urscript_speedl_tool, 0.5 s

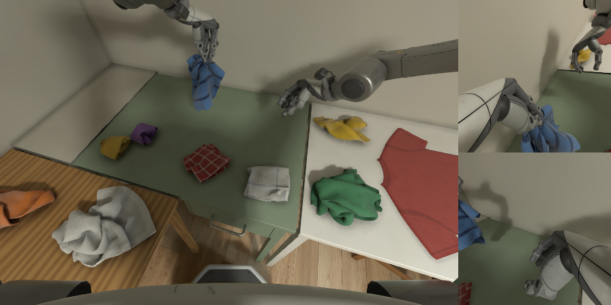R 183 440 511, -58 82 -4, 5 8 100, 36, tips 14 24 134, 25 77 136, 6 76 136, -11 77 131. L -67 312 592, 0 100 0, -73 0 -68, 0, tips 17 -44 135, 25 -53 135, 10 -58 136, -11 -52 131. Base. Head 0 53. Camera 1394, 0 80 59, 100 0 0

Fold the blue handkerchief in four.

speedl(in_tool([0.001, -0.001, 0.000, 0.00, 0.00, 0.00]), a=5) # right
rq_move(166) # right
set_thumb([0.000, 0.000, 0.000]) # right
set_index([0.000, 0.000, 0.000]) # right
set_middle([0.000, 0.000, 0.000]) # right
set_ring([0.000, 0.000, 0.000]) # right
speedl(in_tool([0.017, 0.019, -0.056, 0.00, 0.00, 0.00]), a=5) # left
rq_move(255) # left
set_thumb([0.000, 0.000, 0.000]) # left
set_index([0.000, 0.000, 0.000]) # left
set_middle([0.000, 0.000, 0.000]) # left
set_ring([0.000, 0.000, 0.000]) # left
set_base([0.000, 0.000, 0.000])
set_head([0.00, 0.00])
